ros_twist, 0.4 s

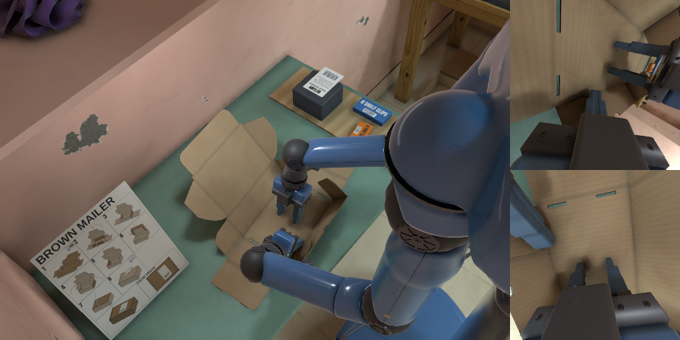R 452 24 18, 0 24 -97, 100 3 0, 40. L 383 89 33, 3 -71 -70, 2 -70 71, 0. Base. Camera 23 555 1195, 41 -41 -81, -80 -60 -10

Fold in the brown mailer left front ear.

right_twist: {linear: {x: 0.000, y: 0.000, z: 0.000}, angular: {x: 0.00, y: 0.00, z: 0.00}}
right_gripper: {position: 0.040}
left_twist: {linear: {x: 0.054, y: 0.126, z: 0.033}, angular: {x: 0.00, y: 0.00, z: 0.00}}
left_gripper: {position: 0.000}
cmd_vel: {linear: {x: 0.000, y: 0.000}, angular: {z: 0.000}}
